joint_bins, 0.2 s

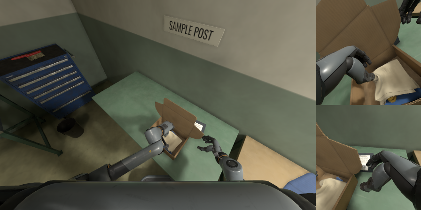R joints -40 51 -22 107 -61 -14 161, 350 -287 146, 39 54 -74, 76 -64 -6, 60, tips 17 8 124, 27 85 125, 6 85 125, -16 85 121. L joints 5 18 -59 98 -8 -41 30, 432 -76 139, 13 -12 -98, -75 64 -18, 30, tips 17 -24 123, 26 -70 124, 6 -70 124, -15 -70 121. Torso joints 888. Base. Head 0 52. Camera 128 -2 835, 61 0 -79, 0 -100 0

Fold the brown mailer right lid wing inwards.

139 124 118 128 149 120 106 159 128 128 128 128 128 128 128 128 128 128 128 128 130 127 128 127 129 127 128 80 128 128 128 128 128 128 128 128 128 128 128 128 127 128 128 128 128 128
